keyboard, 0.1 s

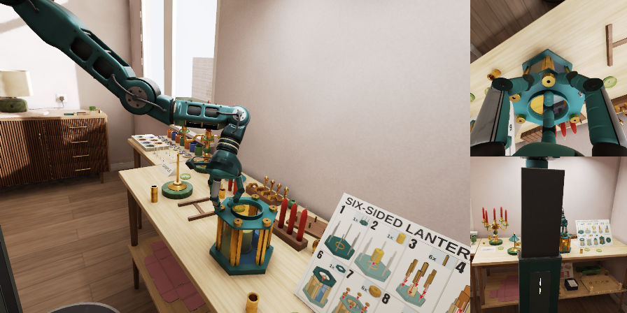R -6 360 627, 1 100 2, 35 -2 94, 31, tips 0 -24 153, 20 12 152, -21 12 152. Base. Camera 544, 3 33 95, 100 -9 0

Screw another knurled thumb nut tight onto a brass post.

> f1 s1 q12
